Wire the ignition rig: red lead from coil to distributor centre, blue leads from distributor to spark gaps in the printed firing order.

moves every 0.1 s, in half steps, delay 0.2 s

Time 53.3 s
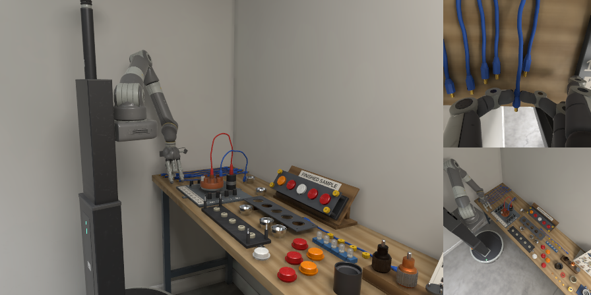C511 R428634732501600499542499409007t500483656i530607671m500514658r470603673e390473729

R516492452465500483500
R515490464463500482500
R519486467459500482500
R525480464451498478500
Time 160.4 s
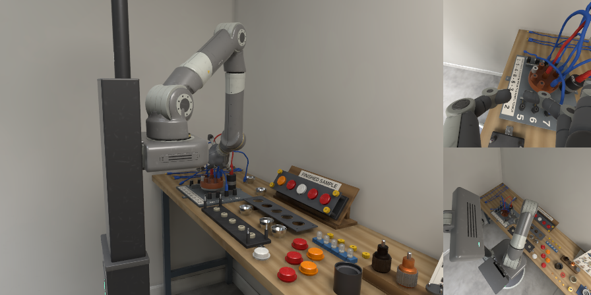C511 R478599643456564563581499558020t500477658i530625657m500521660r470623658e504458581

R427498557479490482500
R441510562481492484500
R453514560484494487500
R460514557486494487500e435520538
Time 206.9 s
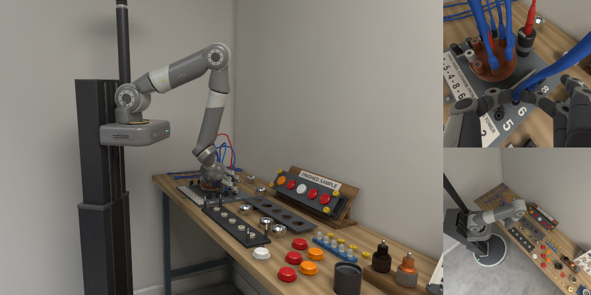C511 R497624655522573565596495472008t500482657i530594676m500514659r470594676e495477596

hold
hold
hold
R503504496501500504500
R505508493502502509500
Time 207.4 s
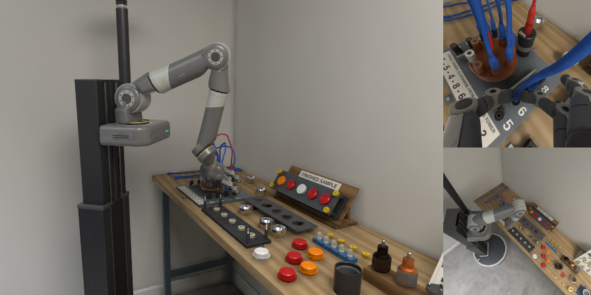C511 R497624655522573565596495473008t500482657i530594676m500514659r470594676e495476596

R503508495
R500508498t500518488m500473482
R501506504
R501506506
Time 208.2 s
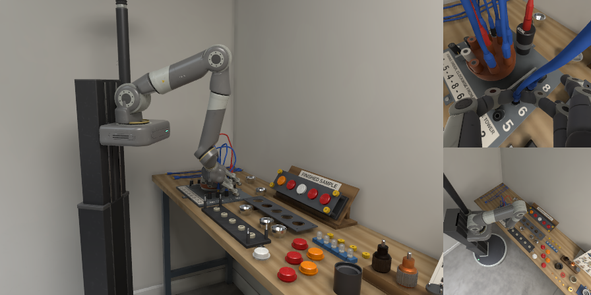C511 R497626654520573565596499472008t500482657i530594676m500514659r470594676e496478595

R497508493
R497512493
R499516496
R499516496
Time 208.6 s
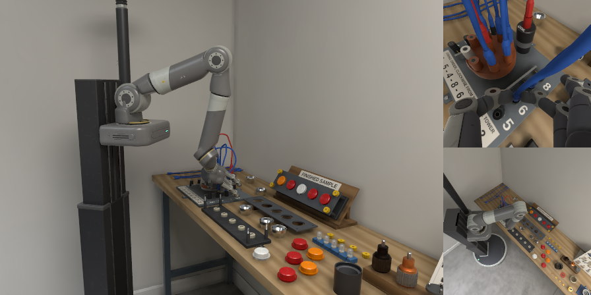C511 R497627654520573565596499472008t500482657i530594676m500514659r470594676e496480594

R499520496
R498524498e506526489
R502516500e504518491
Re503510496
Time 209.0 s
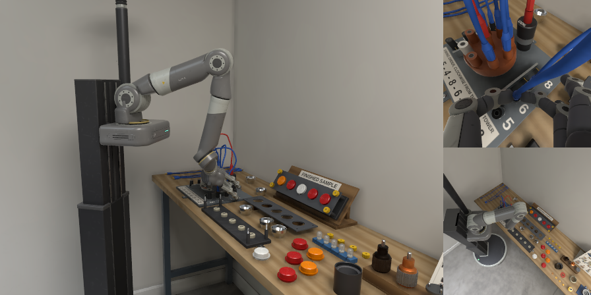C511 R497630653520573565596499472008t500483657i530594676m500514659r470594676e497482594

Rt500517490m500472481
hold
R500510500502500500500t500513493m500478487
R500504500t500505498m500491497
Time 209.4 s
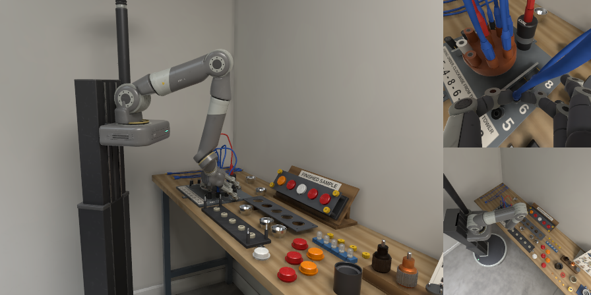C511 R497630653520573565596499472008t500482656i530594676m500514658r470594676e497483593

R500500498t500499500m500500501
R498500498t500498500m500502500
R498498498t500498500m500502500
R498494491
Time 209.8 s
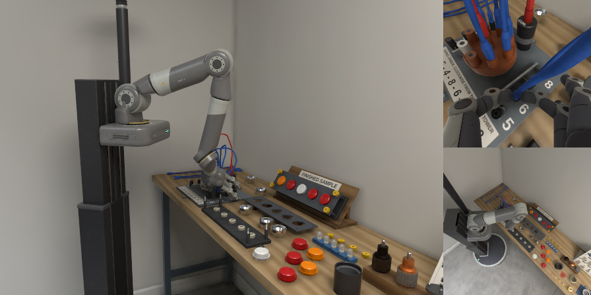C511 R497630653520573566596499472011t500481657i530594676m500515659r470594676e497483592

R495486483t500499499i500502499m500501499r500502499
R493478474
R492472470t500498500i500512494m500503500r500512494
R496458469498496500500t500498501i500520489m500504501r500520489
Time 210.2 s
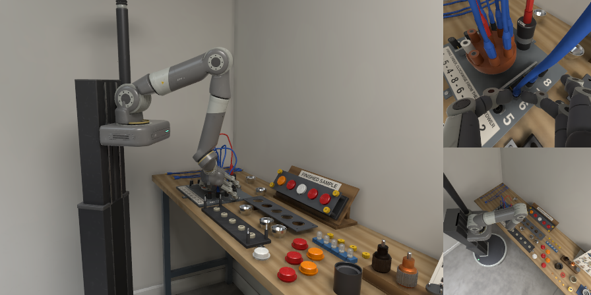C511 R496629651520573566596499472014t500480657i530594676m500517659r470594676e496481591

R506442469496490501500r500520488
R519426475492484500500i500515490m500502501r500516489e443408499
R532414484488478500500t500499501i500511491r500511491e433396521
R539406489484474499500i500509493r500507494
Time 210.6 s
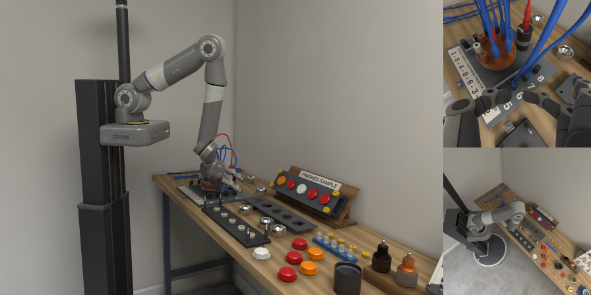C511 R496617643517574565597499476019t500478657i530613666m500520659r470615665e489470588

R542402494480474498500r500504496
R538396505478472498500i500503498
R527390520478470498500
R508396542480472498500r500501499
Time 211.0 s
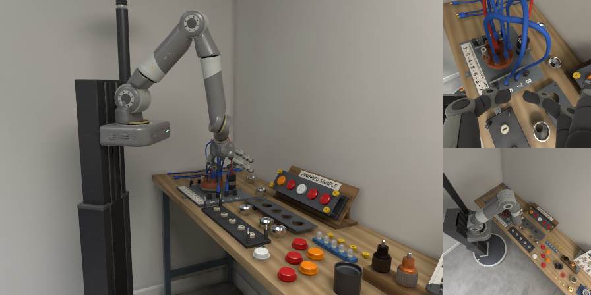C511 R503599641508581558600495493020t500477658i530624657m500521660r470623658e473447597

R484408568480472498500
R465420583480474496500i500501499
R456428589480476496500
R451434592482478496500
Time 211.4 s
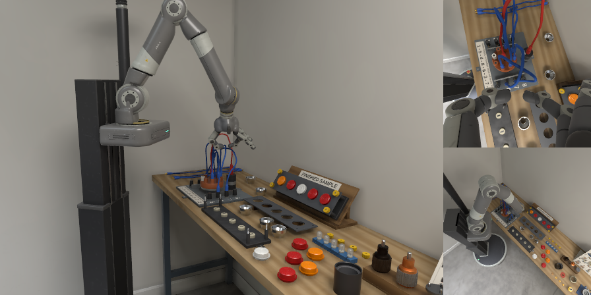C511 R505577649499589545599494515020t500477658i530624658m500521660r470624657e452432613

R453436593482478496500i500502498
R453442593482480496500
R454450599482482496500
R457472604480482496500
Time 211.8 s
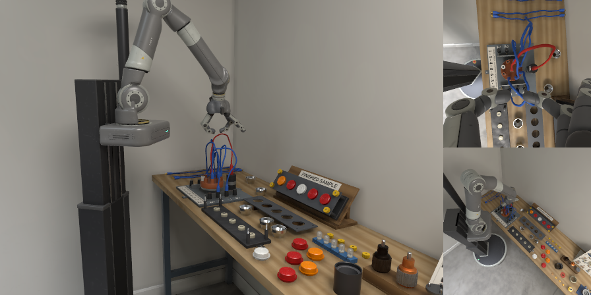C511 R493560671496596529594493535020t500477658i530623659m500521660r470624657e434425621

R466504607481484494500
R474532611481488494500
R478548610483490495500
R481554606485492495500
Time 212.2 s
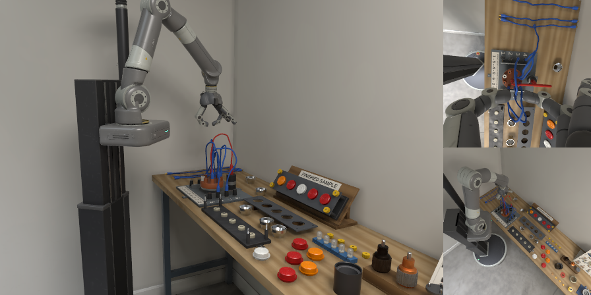C511 R485557694497599514588496547020t500477658i530623659m500521660r470624657e431425628

R482558602487494495500e526550603
R484560601489498496500
R484562601493502496500
R487566595496506497500
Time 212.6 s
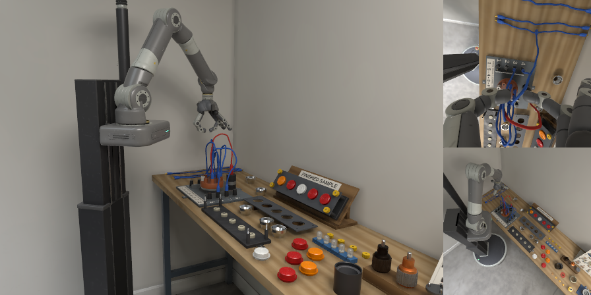C511 R480569717500600501585500552020t500477658i530623659m500521660r470624657e439435650

R490572590498508498500
R493578586500510498500
R496584583502510498500
R497586579502510498500
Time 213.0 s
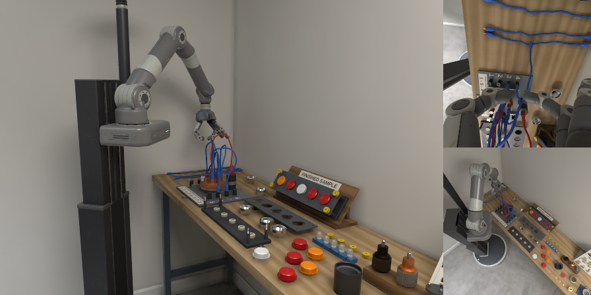C511 R477584739501600496588501548020t500477658i530623659m500521660r470624657e443450671

R497588575504512501500
R500590571504514501500
R503594568502514498500
R503592556502514498500
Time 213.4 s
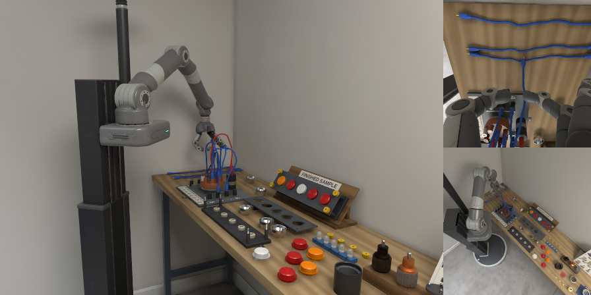C511 R476604757501600496592501540020t500477658i530623659m500521660r470624657e445470687

R502584539504512499500
R507568518504508499500
R509550496
R509532487
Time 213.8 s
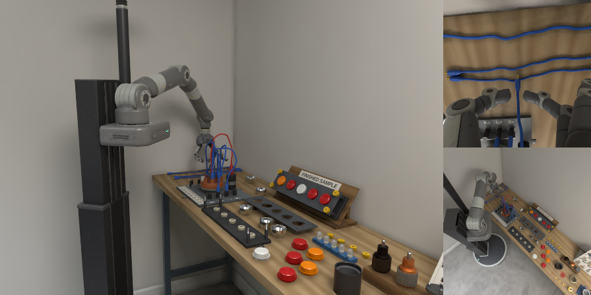C511 R476623768501600496595500531020t500477658i530623659m500521660r470624657e445493697

hold
hold
hold
hold
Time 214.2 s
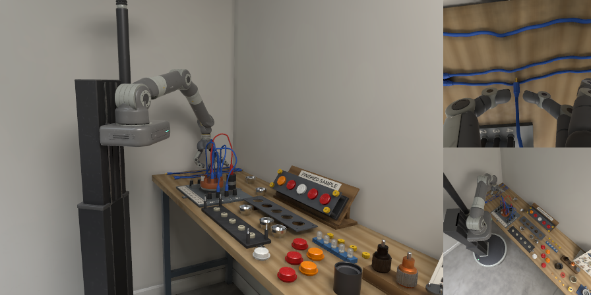C511 R477629766501600497595500530020t500477658i530623659m500521660r470624657e446498698

hold
R503514495502494500500
R504528489504490501500
R505532485504490503500
R505530487504490503500
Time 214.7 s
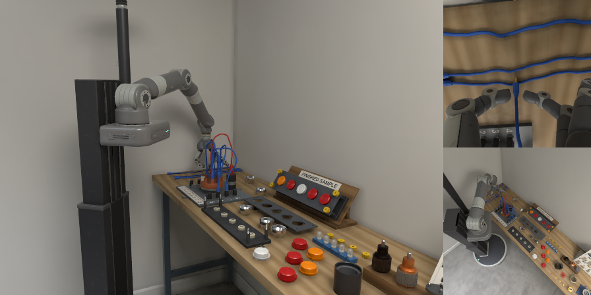C511 R477629766501600497595500531020t500477658i530623659m500521660r470624657e446498698

R504528489502494500500
R502522490
R501514494
R501508496t500504500i500502498m500496500
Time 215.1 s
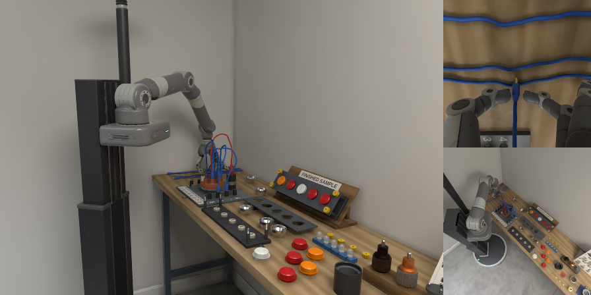C511 R478637763500600499592500539020t500477658i530623659m500521660r470624657e450501697

R500504500t500505500m500495500
R500502502
Rt500504500m500495500
Rt500501499m500495498r500500501
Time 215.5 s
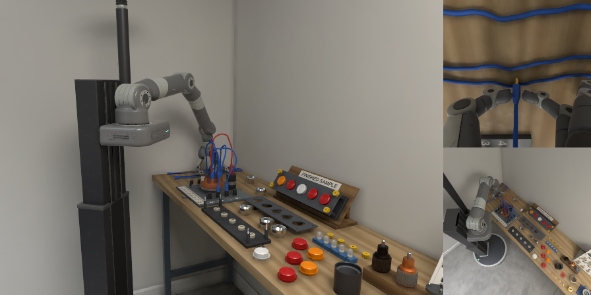C511 R479639763500600499592500538015t500479658i530622659m500518660r470624657e450502697

Rt500509494i500499500m500484490r500496504
Rt500516489i500496503m500474482r500493506
Rt500518488i500493506m500473481r500493506
Rt500518489i500494505m500472482r500492506
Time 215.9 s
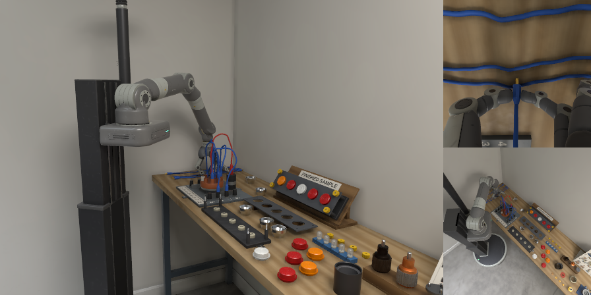C511 R479639763500600499592500538010t500481658i530621660m500515659r470624658e450502697

Ri500495503r500492506
R500490500i500496503r500492506
R500474500i500498501r500492505
R507454495502504502500t500519489i500501499m500471481r500492505
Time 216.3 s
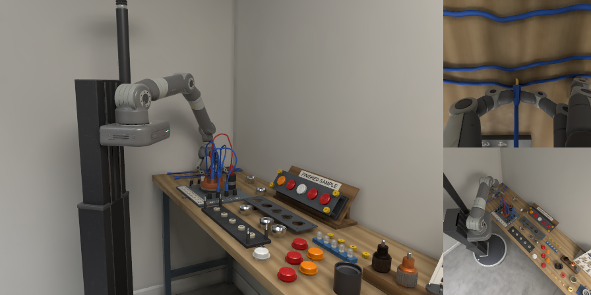C511 R479639763500600499592500538008t500482656i530611668m500514658r470614665e450502697

R516438489503514507500r500492505
R537438479502528511500i500497502r500492504
R558450467501544515500i500495503
R573464451500554518500
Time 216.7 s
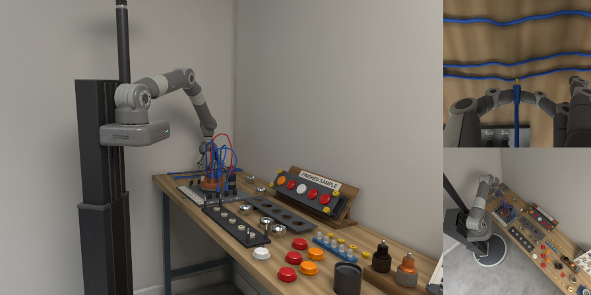C511 R480630762498600501594501534008t500483657i530608670m500514659r470605672e451495694

R582472437498558518500i500498501r500495502
R583478423496558518500i500498501
R574480413496558520500
R571482408496558520500
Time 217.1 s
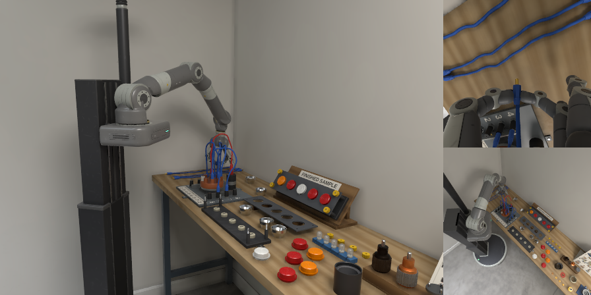C511 R495621752487599504599513496008t500483657i530603673m500514659r470598675e463489686

R569484408492556519500i500498501
R571482408490556520500
R573482409490554520500
R573486402488550520500i500498501
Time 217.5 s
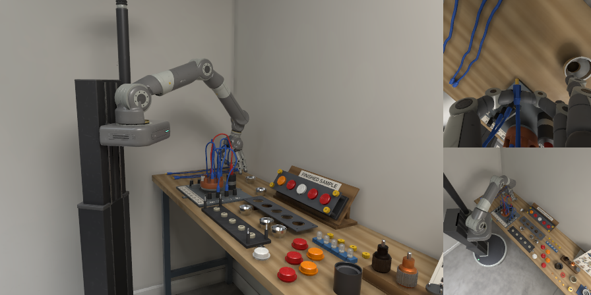C511 R511617732476597508584525453008t500483657i530602673m500514659r470595676e475486674

R564492394488546520500
R549500389488544518500
R531506384489540516500
R514510380487536516500
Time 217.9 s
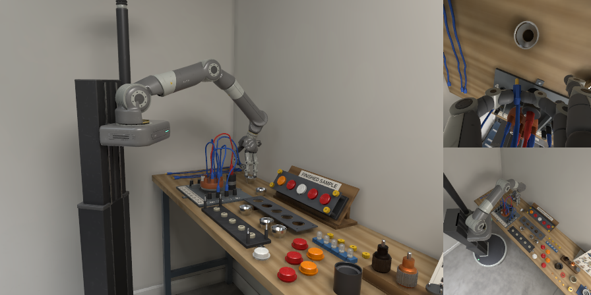C511 R527614711465593512554531422008t500483657i530600674m500514659r470595676e485488663

R498514379486536518500
R482516384484540519500
R472510395479546522500
R464500413477548524500
